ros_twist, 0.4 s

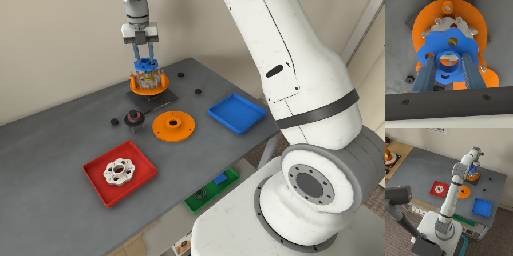R 704 -11 167, 0 0 -100, -47 -88 0, 36. Base. Camera 44 282 541, 55 -43 -72, -61 -80 0

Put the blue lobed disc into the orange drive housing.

twist: {linear: {x: 0.000, y: 0.000, z: -0.041}, angular: {x: 0.00, y: 0.00, z: 0.00}}
gripper: {position: 0.026}
cmd_vel: {linear: {x: 0.000, y: 0.000}, angular: {z: 0.000}}
